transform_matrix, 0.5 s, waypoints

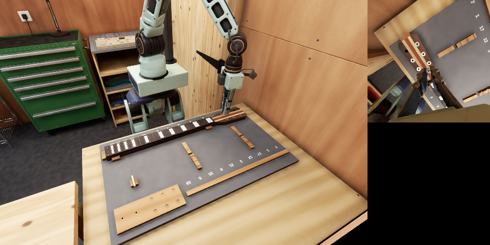R 374 208 90, 0 -1 -100, 95 -32 1, 13. Base. Camera 879 -261 561, -69 35 -64, 46 89 -1
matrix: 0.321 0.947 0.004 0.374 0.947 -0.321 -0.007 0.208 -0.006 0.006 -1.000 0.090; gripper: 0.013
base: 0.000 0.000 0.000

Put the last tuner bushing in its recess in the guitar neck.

matrix: 0.074 0.997 0.005 0.344 0.997 -0.074 -0.001 0.291 0.000 0.005 -1.000 0.071; gripper: 0.000
base: 0.000 0.001 0.000
